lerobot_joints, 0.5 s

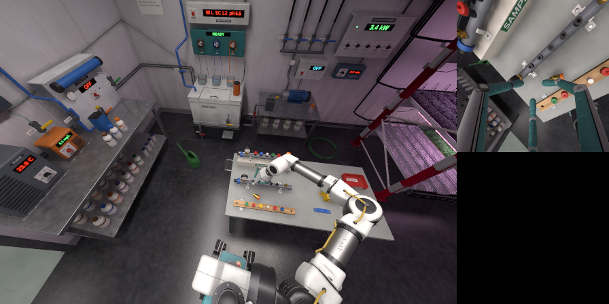R joints 100 35 -112 93 -78 57 27, 557 -23 167, 11 28 -95, -89 -40 -22, 47, tips 0 -30 200, 26 15 199, -25 15 200. Torso joints 461. Base. Camera 51 16 1119, 58 18 -80, 30 -96 0
{"j1.pos": 100.1, "j2.pos": 35.4, "j3.pos": -111.7, "j4.pos": 92.7, "j5.pos": -78.1, "j6.pos": 56.9, "j7.pos": 27.1, "grip.pos": 27, "thumb_x.pos": 0.0, "thumb_y.pos": -30.1, "thumb_z.pos": 199.7, "index_x.pos": 26.0, "index_y.pos": 14.9, "index_z.pos": 199.3, "middle_x.pos": -25.5, "middle_y.pos": 14.9, "middle_z.pos": 199.7, "t1.pos": 461.2, "forward.pos": 0.0, "left.pos": 0.0, "turn_left.pos": 0.0}

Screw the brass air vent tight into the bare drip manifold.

{"j1.pos": 93.4, "j2.pos": 50.0, "j3.pos": -106.5, "j4.pos": 101.5, "j5.pos": -81.1, "j6.pos": 49.7, "j7.pos": -28.3, "grip.pos": 27, "thumb_x.pos": 0.0, "thumb_y.pos": -30.3, "thumb_z.pos": 199.7, "index_x.pos": 25.9, "index_y.pos": 15.7, "index_z.pos": 199.5, "middle_x.pos": -25.8, "middle_y.pos": 15.0, "middle_z.pos": 199.8, "t1.pos": 461.4, "forward.pos": 0.0, "left.pos": -0.1, "turn_left.pos": 0.0}
